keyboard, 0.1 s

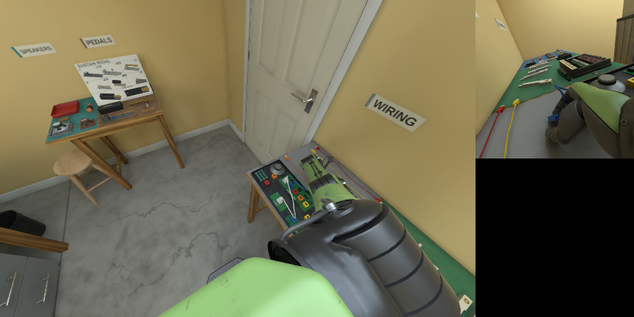R 494 725 345, 74 67 -1, -2 1 -100, 15, tips 15 25 124, 15 68 125, 6 44 72, -10 40 66. Base. Head -29 52. Camera 738, 0 78 62, 100 0 0

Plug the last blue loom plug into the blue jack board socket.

> a6 r5 w1 l1 x3 thumb 1 8 -1 index 1 -5 -1
